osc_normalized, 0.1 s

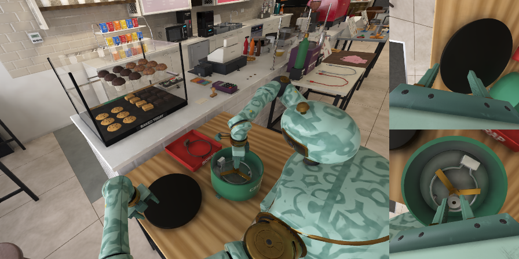R 394 -46 119, 0 0 -100, 63 -78 0, 27. L 533 345 68, 0 -31 -95, 0 -95 31, 69. Base. Camera 90 442 730, 61 -52 -59, -69 -72 -8

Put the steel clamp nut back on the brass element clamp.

[-0.002, 0.000, -0.005, 0.000, 0.000, 0.000, 0.69, 0.000, 0.000, 0.000, 0.000, 0.000, 0.000, -0.25, 0.000, 0.000, 0.000]
